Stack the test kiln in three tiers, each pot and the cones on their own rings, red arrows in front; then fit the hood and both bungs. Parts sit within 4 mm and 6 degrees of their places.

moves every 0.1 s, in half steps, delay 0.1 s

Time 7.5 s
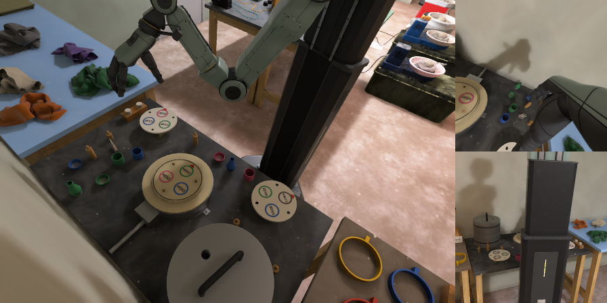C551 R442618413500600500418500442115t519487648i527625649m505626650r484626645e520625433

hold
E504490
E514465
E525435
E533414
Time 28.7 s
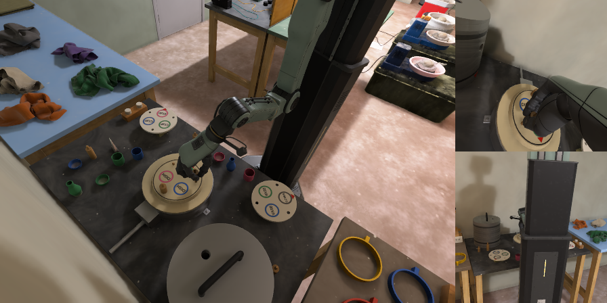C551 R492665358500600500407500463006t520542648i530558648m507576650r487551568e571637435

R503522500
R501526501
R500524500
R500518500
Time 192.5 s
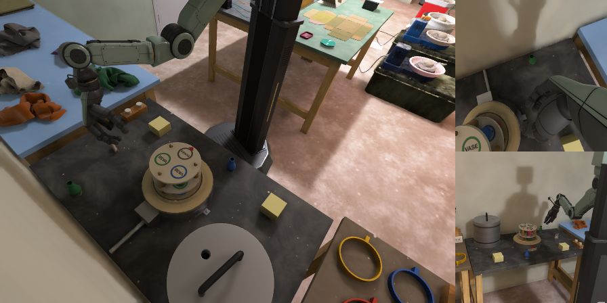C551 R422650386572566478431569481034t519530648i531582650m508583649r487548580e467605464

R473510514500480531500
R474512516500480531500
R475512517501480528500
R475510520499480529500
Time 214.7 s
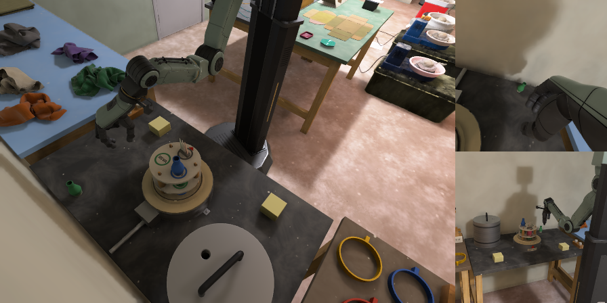C551 R425653382500600500407500462034t519529649i531583650m508583650r487549579e496622467

B512500515
B524501529
R499504494 B535501541
R499506494 B542502548
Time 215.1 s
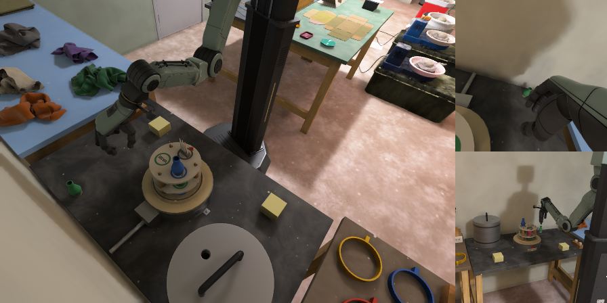C551 R430653368500600500411500455034t519529649i531583650m508583650r487549579e492622458

B543502551
R502500499 B540502548
B533501539
B523501527
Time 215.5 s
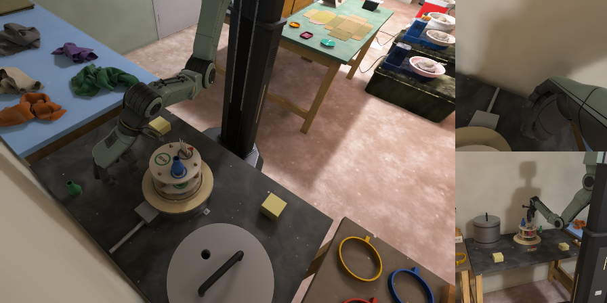C551 R439653342500600500418500442034t519529649i531583650m508583650r487549579e488622441

R499498504 B511500513
hold
R500496506
hold
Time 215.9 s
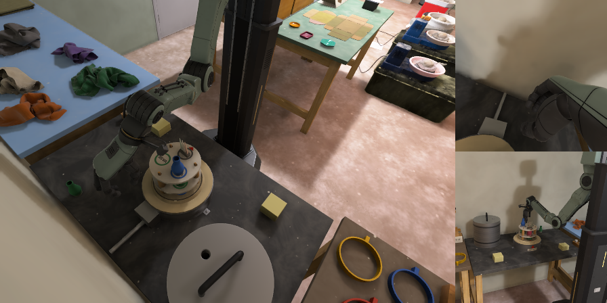C551 R440653339500600500420500441034t519529649i531583650m508583650r487549579e487622438

hold
hold
hold
hold
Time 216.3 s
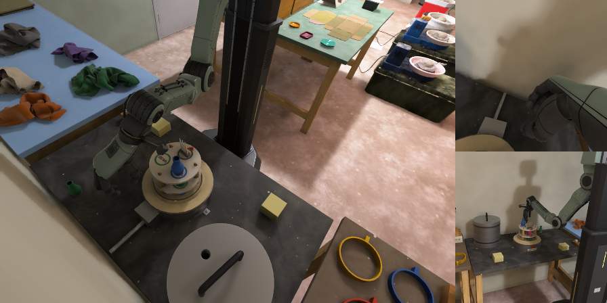C551 R440653339500600500420500441034t519529649i531583650m508583650r487549579e487622439

hold
E486500
E458500
E428500
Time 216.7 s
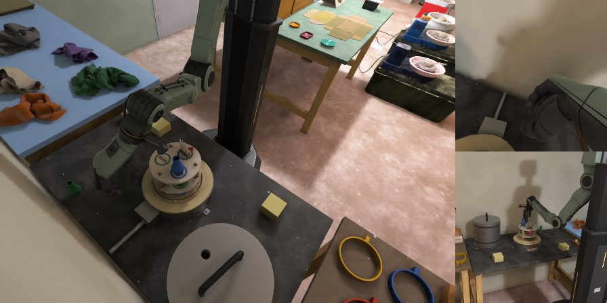C551 R440653339500600500420500441034t519529649i531583650m508583650r487549579e487622439

E411500
E416500
E441500
hold
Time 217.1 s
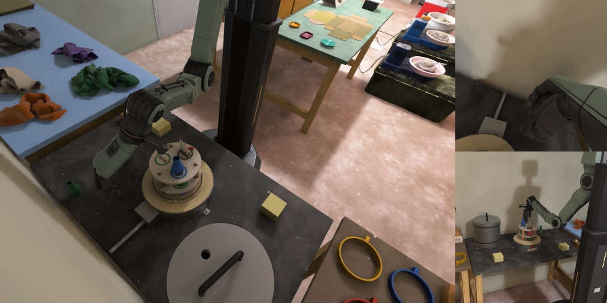C551 R440653339500600500420500441034t519529649i531583650m508583650r487549579e487622439

hold
hold
hold
hold
hold
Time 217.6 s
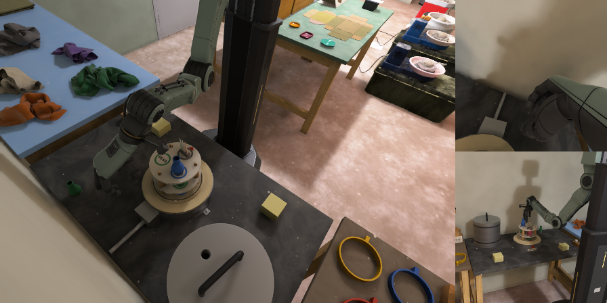C551 R440653339500600500420500441034t519529649i531583650m508583650r487549579e487622439

R499484501
R494466503500502500500t500497500i500503500m500504500
R480462505500506500500t500496500i500504500
R466472510500508500500
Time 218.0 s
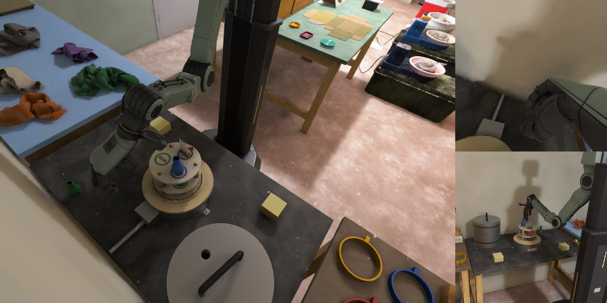C551 R438648340500600500418500442040t519527649i531585650m508586650r487549579e486621437

R446490515500512500500
R429508518500518500500
R416520521500522500500
R409526525500524500500
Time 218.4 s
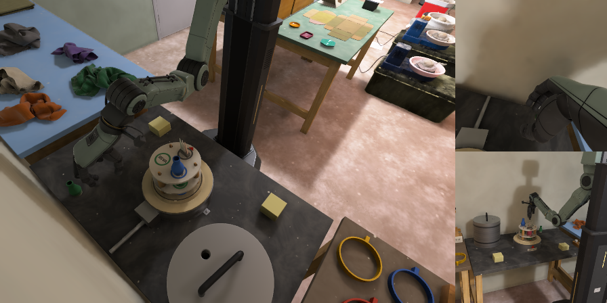C551 R423648344500600500412500453042t519525649i531587650m508587650r487549579e481619436

R404528527500524500500
R403528525501524501500
R404530527501524501500
R406528525499524501500
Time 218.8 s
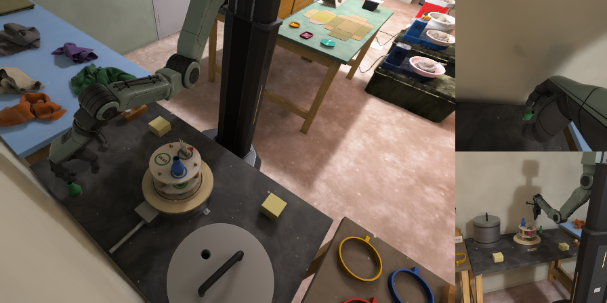C551 R402655350501600501404501471042t519525649i531587650m508587650r487549579e472615435

R410530524499522501500
R419532522500520503500
R440544518500516503500
R461552512500512503500
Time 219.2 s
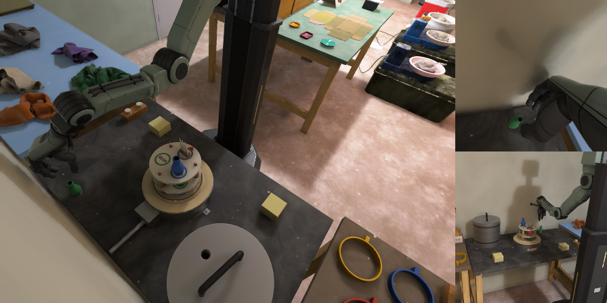C551 R384663355501600500401501486042t519525649i531587650m508587650r487549579e463610433

R480546505
R493534501
R500518500
hold
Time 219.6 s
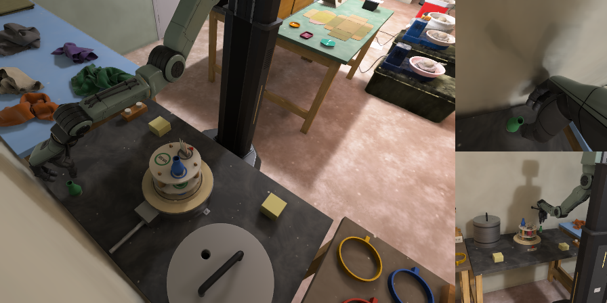C551 R381671355500600501401500488042t519525649i531587650m508587650r487549579e462609432

hold
hold
hold
R500514500t500505500i499495500m500496500
R500528500499500499500t501505499i499497499m500498499
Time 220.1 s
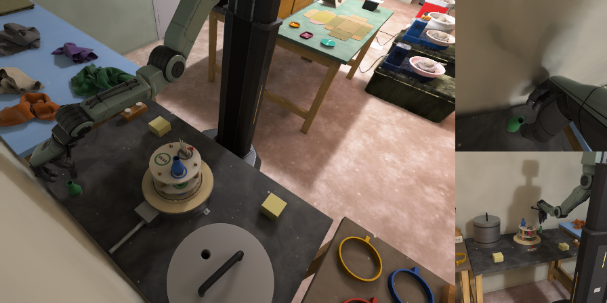C551 R381671355499600500401499488042t519526649i531587650m508586650r487549579e462609432

R500538500t501509498i499495499m500496499r500500497
R500542500t500501500i500499500m499500500r500500501
R503536500t500502500i500498500m500499500r500500501
R503524500t499497501i501500501
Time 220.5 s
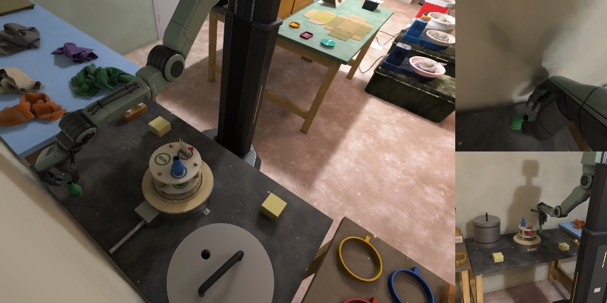C551 R381680355500600500401500488032t520532648i530582650m508583649r487548579e461608431

R500512500t500502500i500497500m500496500
R499506501t500504500i500495500
Ri500494499m500496500
R500500500t500504500i500495500m500496500
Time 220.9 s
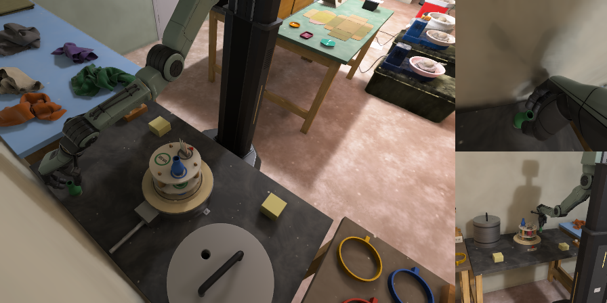C551 R382682355500600500401500488026t520534648i531578650m508580649r487549580e461607431

Rt500503500i500495500m500496500
Rt500503500i500496500m500496500
Rt499503500i500495500m500496500
Rt499504500i500495500m500496500
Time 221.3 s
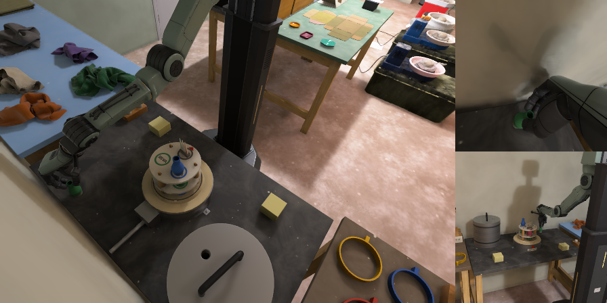C551 R382682355500600500401500488017t520538648i531572650m508575649r487549580e461607431

Rt500499500i500501500m500496500
Rm500495500
Rt501504499i499497499m500500499
Rt501510498i499494499m500500499r500500497
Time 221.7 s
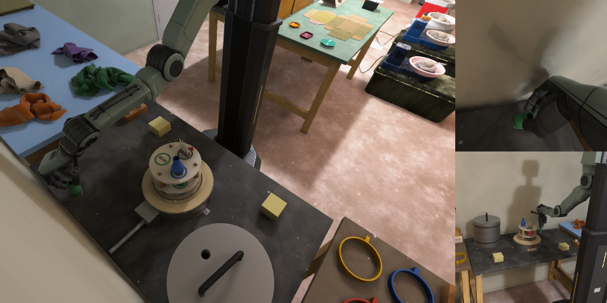C551 R382682355500600500401500488016t519536649i531572650m508570650r487549580e461607431

R500498500t500507499i500495500m500501500r500500496
R500482500t500505499i500496499m500499500
R503464500m500498499r500500497
R513442502500496500500t501506499m500497499r500500497
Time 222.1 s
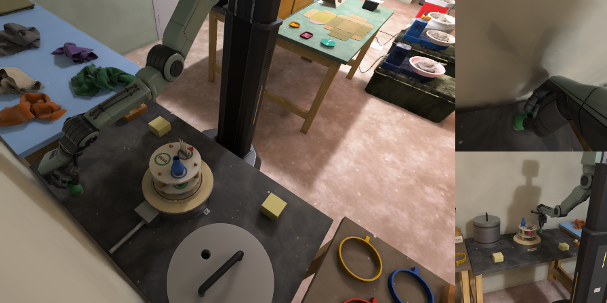C551 R382679355500600500401500488014t519539649i531570651m508573650r487549576e462608432

R521426502500492500500i499496499r500500497
R537426504501486499500t501508498i499495499m500497499r500501497
R549432506501482499500r500501497
R562440508500478500500t502508498i499495498r500501497
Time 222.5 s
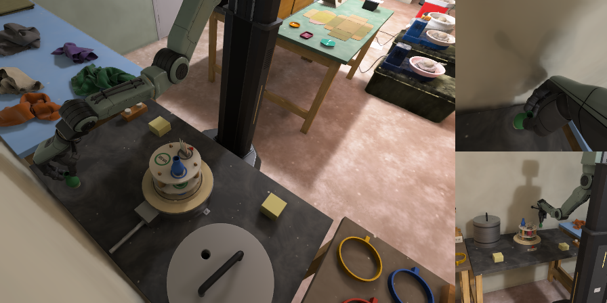C551 R388664356500600500402500480013t519539649i531570651m508572650r487549572e467615437

R576444508501472499500r500501497
R587448508501468499500
R590452508501466499500
R592454510501466499500r500501499
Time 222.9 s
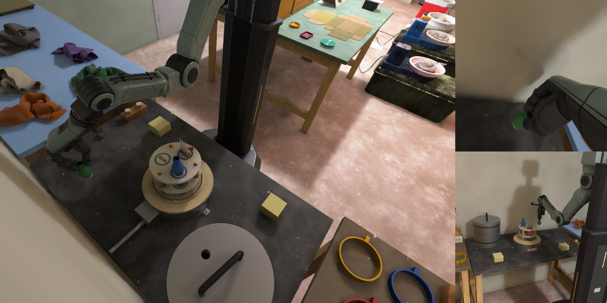C551 R405652358499600500409499459013t519539649i531570650m508572650r487550568e476622444

R592452510500466497500
R592452510500466497500
R592452510501466499500
R592452510503466497500
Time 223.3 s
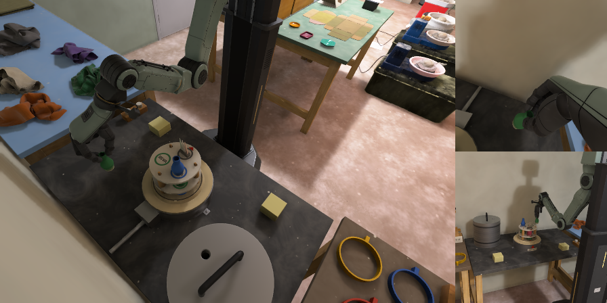C551 R425641360499600499422499437013t519539649i531570650m508572650r487551568e483627449

R592452510503466497500
R590452508500466497500
R590452508500466497500
R583456510501470499500
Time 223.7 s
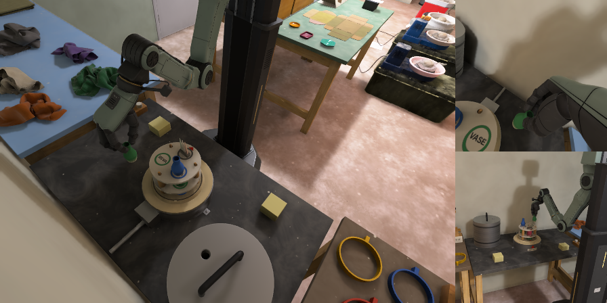C551 R446630363499600499441499420013t519539649i531570650m508572650r487551567e487628450

R573462508501474499500
R562476505503478497500
R547492503502482496500
R530510502500488497500
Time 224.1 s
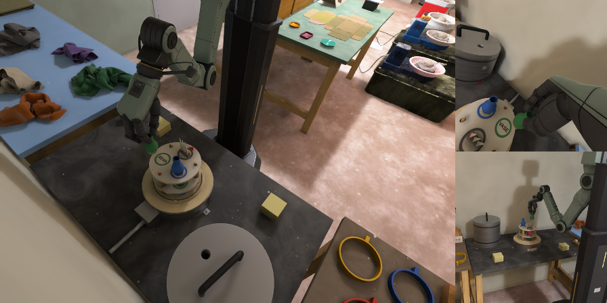C551 R461623364499600500457500410013t519539649i531570650m508572650r487551567e490628450

R514522500
R506520500500498500500
R501512501
hold
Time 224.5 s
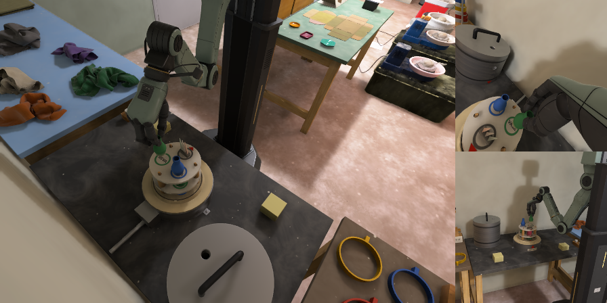C551 R464627365500600500461500408013t519539649i531570650m508572650r487551567e491630453

hold
hold
hold
R501510499
R501522499
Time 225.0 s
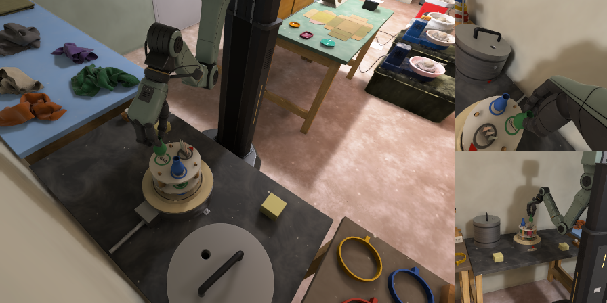C551 R464628365500600500461500408013t519539649i531570650m508572650r487551567e492630453

R500528500
R500526500
R500520500
R500512500t501506499i499496499
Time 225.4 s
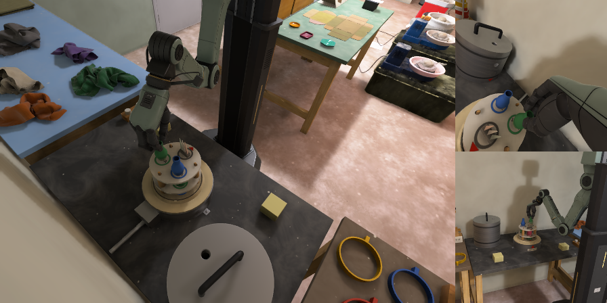C551 R464633364500600500461500408013t519539649i531570650m508572650r487551567e493631456

R500506500t500502500i500499500m500499500
R500504500t500499500i500501500m500501500
hold
Ri500501500m500501500
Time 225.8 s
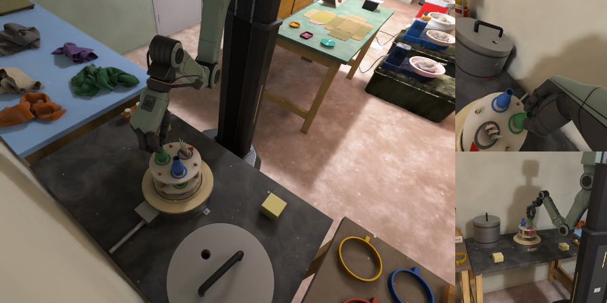C551 R464635364500600500461500408015t519538649i531571650m508573650r487551567e493631457

Rt500499500i500501500m500501500
Rt500497500i500503500m500504500
Rt500493500i500509500m500507500r500499503
Rt501492500i500510500m500509500r500497507
Rt501495500m500506500r500497508
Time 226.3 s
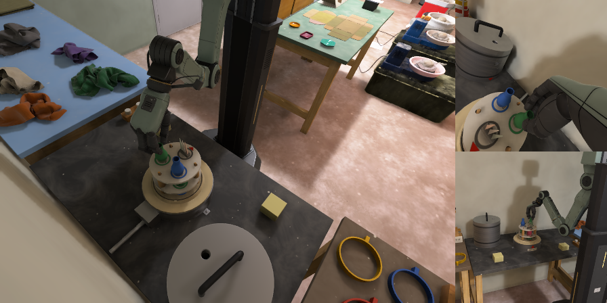C551 R464635364500600500461500408026t519533649i531578650m508579650r487551569e493631457

Rr500499507
Ri499501500r500500505
R500492500
R500482500r500500502
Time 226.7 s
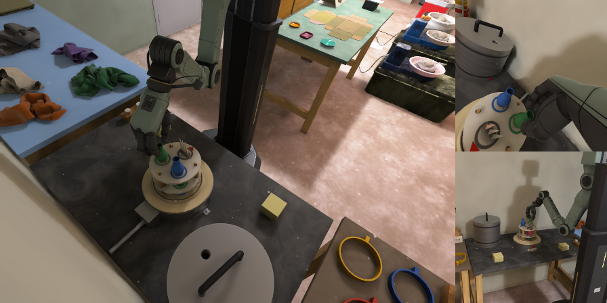C551 R464635364500600500461500408034t519529649i531583650m508583650r487548578e493631457

R500468500
R500456500
R500456500
R500468500
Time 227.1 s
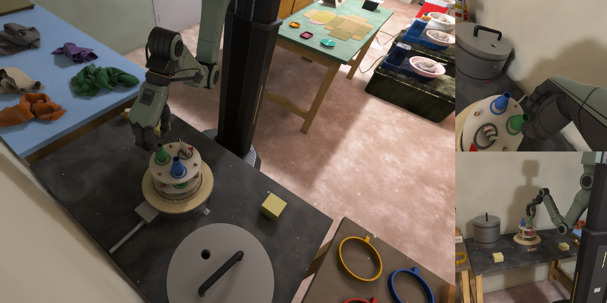C551 R464627364500600500461500408035t519529649i530583650m508583650r487548580e491629452

R500482500
R500492500
hold
hold
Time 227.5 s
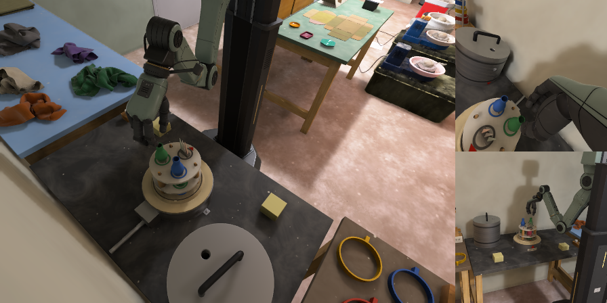C551 R464623364500600500461500408035t519529649i530583650m508583650r487548580e491628450

hold
Rt500499500i500502500
Rt500490501i500512502m500507501r500499506
Rt500475502i499525502m499521502r499503531
Rt500465500i497535499m498528502r498526557
Rt501473498m497530499r496566555
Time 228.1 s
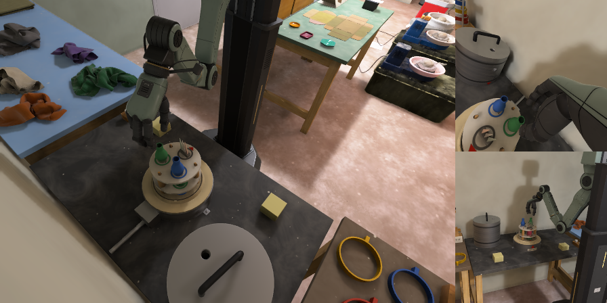C551 R464623364500600500461500408070t519511651i530603653m508598652r486548603e491628450

Rt500482497i498515497m498522498r499566530
Ri499506498m499513498r500542506
Rr501517498
Rr500511499
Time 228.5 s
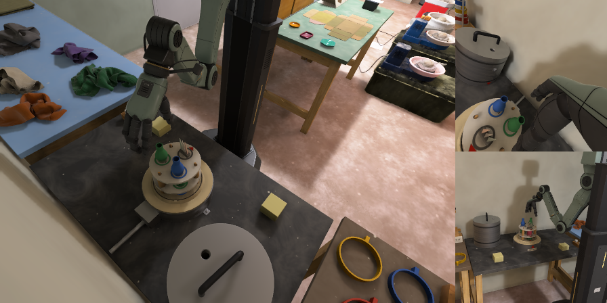C551 R464623364500600500461500408115t520488648i527623650m506625650r484618646e491628450

B498500502
B493500507
B486500515
R503498503 B478500523
